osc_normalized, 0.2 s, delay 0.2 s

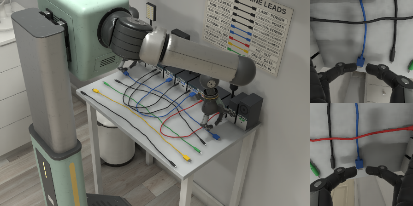R 475 -264 47, 10 -15 -98, 100 1 10, 15, tips 0 -17 129, 23 100 132, 0 15 130, -23 103 129. L 455 311 47, 9 17 -98, -99 -2 -10, 15, tips 0 17 129, 23 -102 130, 0 -15 131, -23 -103 129. Base. Camera -555 -1086 1156, 51 60 -61, 77 -64 2

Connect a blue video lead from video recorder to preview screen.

[0.000, -0.002, -0.103, 0.000, 0.000, 0.000, 0.77, 0.000, 0.000, 0.000, 0.000, 0.000, 0.000, 0.000, 0.000, 0.000, 0.000, 0.000, 0.000, 0.005, 0.007, -0.111, -0.003, -0.009, -0.030, 0.76, 0.000, 0.000, 0.000, 0.000, 0.000, 0.000, 0.000, 0.000, 0.000, 0.000, 0.000, 0.000, 0.000, 0.000, 0.000]
